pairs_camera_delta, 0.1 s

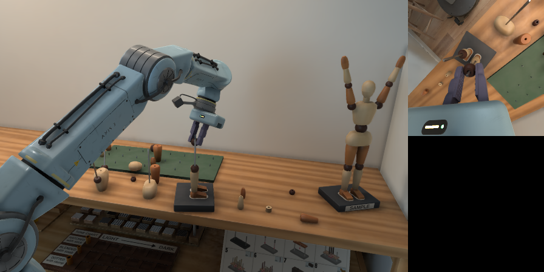R -32 8 1001, -33 94 0, -72 -25 65, 22. Camera 541, 2 -94 -34

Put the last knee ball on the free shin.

position x=-1 y=+36 z=+13 rotation rx=+0.1 ry=+0.1 rz=+0.0 grip=-5
